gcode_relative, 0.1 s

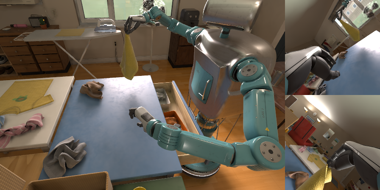R 538 -312 496, 61 16 -78, 75 20 63, 0, tips 13 41 125, 21 45 124, 5 48 125. L 557 219 269, 29 -49 -82, -41 71 -57, 26, tips 15 -26 125, 21 -67 125, 4 -68 125. Base. Camera 609 676 785, -13 -77 -63, -99 16 1

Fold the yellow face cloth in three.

T1 G91 G1 X0.5 Y-0.2 Z-9.0 A-0.1 B0.5 C0.0 S0.0
